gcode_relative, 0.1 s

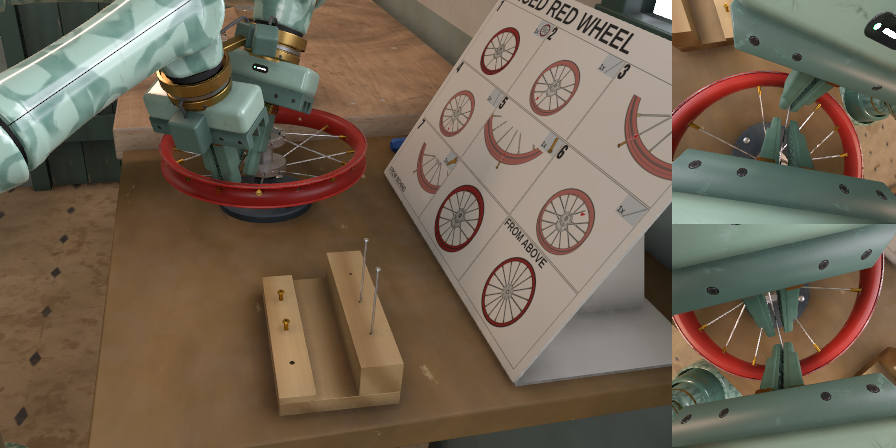R 536 132 75, 4 34 -94, 99 -12 0, 3. L 541 170 78, -15 -40 -90, -99 8 13, 10. Base. Camera 806 -490 406, -19 84 -50, 97 24 3

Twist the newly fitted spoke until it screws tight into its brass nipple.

T1 G91 G1 X0.0 Y0.0 Z0.0 A0.0 B0.0 C0.0 S0.0
T2 G91 G1 X-0.2 Y-0.6 Z0.3 A1.0 B10.0 C2.3 S10.3
